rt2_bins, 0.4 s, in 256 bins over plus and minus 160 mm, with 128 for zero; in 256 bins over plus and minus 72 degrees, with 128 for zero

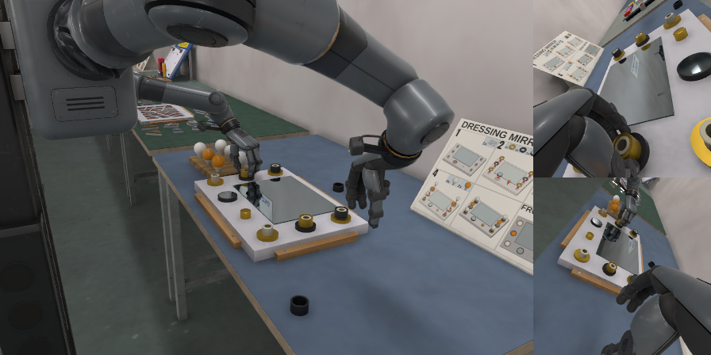R 469 -357 192, 0 0 -100, 28 96 0, 56, tips 17 10 124, 27 83 125, 6 83 124, -13 40 66. L 500 256 57, 7 -11 -99, -45 88 -13, 30, tips 16 -20 123, 25 -67 125, 6 -67 125, -14 -43 57. Base. Camera 19 -869 507, 41 84 -36, 90 -44 1

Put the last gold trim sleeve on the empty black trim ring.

0 95 133 95 129 128 169 105 128 128 128 128 128 128 128 128 128 128 128 128 128 128 131 128 128 128 118 128 137 128 129 117 128 128 117 128 128 129 132 128 128 128
